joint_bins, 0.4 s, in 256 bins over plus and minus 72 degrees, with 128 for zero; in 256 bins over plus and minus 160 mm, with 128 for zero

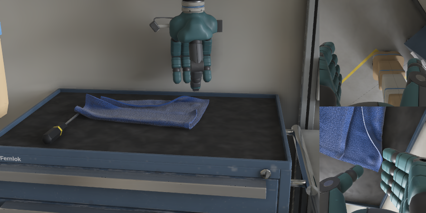R joints 15 68 44 64 -84 -7, 361 -792 83, 0 -1 -100, 86 -51 1, 42, tips 0 -35 180, 43 32 183, 14 32 183, -14 32 183, -43 32 183. L joints 49 13 57 15 -104 97, 653 241 98, 0 0 -100, 0 -100 0, 156, tips 0 97 180, 43 -93 183, 14 -93 183, -14 -93 183, -43 -93 183. Torso joints 728. Camera -586 -41 407, 79 -53 -32, -56 -82 -3

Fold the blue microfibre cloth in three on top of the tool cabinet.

136 125 116 122 129 141 69 128 128 128 128 128 128 128 128 128 128 128 128 128 128 128 128 128 128 128 128 128 255 128 128 128 128 128 128 128 128 128 128 128 128 128 128 128 128
